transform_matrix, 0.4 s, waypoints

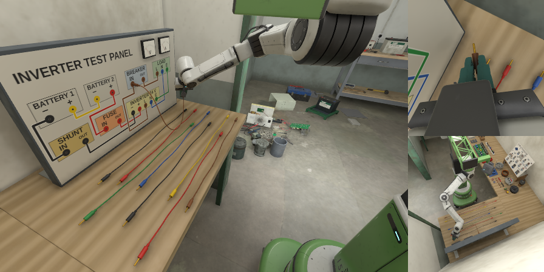R 887 -396 106, 35 -45 -82, -79 -61 0, 10. Base. Camera 388 475 518, 31 -76 -57, -91 -41 5
matrix: 0.501 -0.790 0.354 0.887 -0.647 -0.614 -0.453 -0.396 0.575 -0.002 -0.818 0.106; gripper: 0.010
base: 0.000 0.000 0.000

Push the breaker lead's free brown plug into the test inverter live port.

matrix: 0.731 -0.449 0.514 0.872 -0.368 -0.894 -0.257 -0.282 0.574 -0.002 -0.819 0.139; gripper: 0.000
